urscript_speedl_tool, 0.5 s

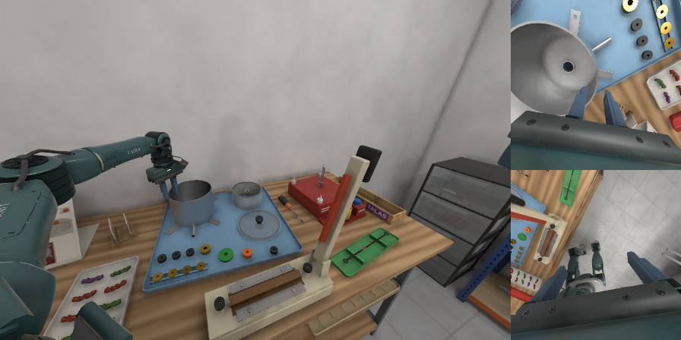R 318 61 135, 0 100 0, 91 0 -42, 110. L -327 362 559, 0 100 0, -48 0 -88, 30. Base. Head 25 25. Camera 1367, 0 42 91, 100 0 0

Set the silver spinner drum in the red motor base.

speedl(in_tool([0.000, 0.000, 0.000, 0.00, 0.00, 0.00]), a=5) # right
rq_move(0) # right
speedl(in_tool([-0.001, 0.000, 0.121, -0.01, 0.00, 0.01]), a=5) # left
rq_move(186) # left
set_base([0.000, 0.000, 0.000])
set_head([0.00, 0.00])
